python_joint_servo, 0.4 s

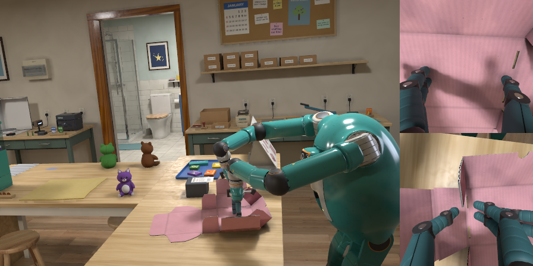R joints 86 40 -71 78 99 -97 -37, 463 -114 68, -31 -1 -95, -3 100 0, 26, tips 0 -22 146, 12 21 147, -12 21 147. L joints 80 31 -68 85 75 -89 -20, 478 37 16, 1 0 -100, -4 100 0, 126, tips 0 75 146, 12 -74 146, -12 -74 147. Torso joints 477. Base. Camera 523 1587 732, 6 -98 -21, -100 -4 -8
right.servo_j([1.492, 0.698, -1.238, 1.353, 1.723, -1.698, -0.641])
right.gripper.move(0.026)
right.move_thumb(0.000, -0.022, 0.146)
right.move_index(0.012, 0.021, 0.147)
right.move_middle(-0.012, 0.021, 0.147)
left.servo_j([1.393, 0.547, -1.190, 1.486, 1.313, -1.546, -0.342])
left.gripper.move(0.126)
left.move_thumb(0.000, 0.075, 0.146)
left.move_index(0.012, -0.074, 0.146)
left.move_middle(-0.012, -0.074, 0.147)
torso.move(0.477)
base.move(0.000, 0.000, 0.000)

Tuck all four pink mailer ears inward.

right.servo_j([1.566, 0.813, -1.226, 1.583, 1.596, -1.594, -0.503])
right.gripper.move(0.027)
right.move_thumb(0.000, -0.022, 0.145)
right.move_index(0.012, 0.020, 0.147)
right.move_middle(-0.012, 0.022, 0.147)
left.servo_j([1.392, 0.535, -1.206, 1.472, 1.308, -1.553, -0.351])
left.gripper.move(0.118)
left.move_thumb(0.000, 0.073, 0.146)
left.move_index(0.012, -0.069, 0.148)
left.move_middle(-0.012, -0.071, 0.148)
